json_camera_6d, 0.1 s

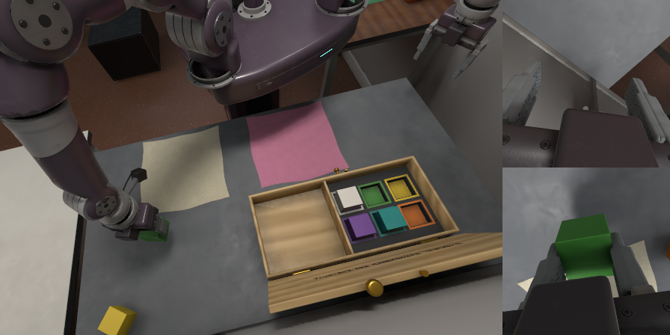R -248 152 624, 11 46 88, -99 4 10, 50. L 486 -273 649, 11 46 88, -66 -63 41, 94. Base. Camera 1475, -10 -46 -88
{"right": {"position": [-0.248, 0.152, 0.624], "rotation": [-0.014, 0.888, -0.460, -0.994, 0.036, 0.099], "gripper": 0.050}, "left": {"position": [0.486, -0.273, 0.649], "rotation": [-0.743, 0.628, -0.234, -0.661, -0.631, 0.405], "gripper": 0.094}, "base": [0.000, 0.000, 0.000]}

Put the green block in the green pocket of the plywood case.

{"right": {"position": [-0.219, 0.132, 0.592], "rotation": [0.004, 0.888, -0.461, -0.994, 0.052, 0.092], "gripper": 0.040}, "left": {"position": [0.486, -0.273, 0.649], "rotation": [-0.743, 0.627, -0.235, -0.661, -0.632, 0.405], "gripper": 0.094}, "base": [0.000, 0.000, 0.000]}
